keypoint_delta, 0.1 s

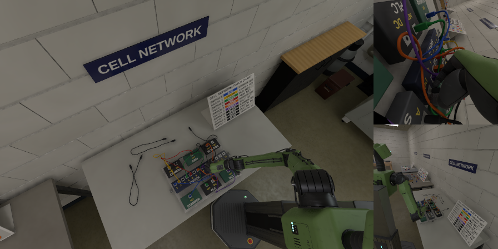R 173 1208 258, -44 78 44, -84 -18 -51, 7, tips 15 31 124, 15 63 125, 6 44 73, -10 41 64. Base. Camera 2116, 2 91 42, 100 -2 0

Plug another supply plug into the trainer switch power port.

R499500500505500501496498496t503498499i499505498m500500502r500499502 B500500500
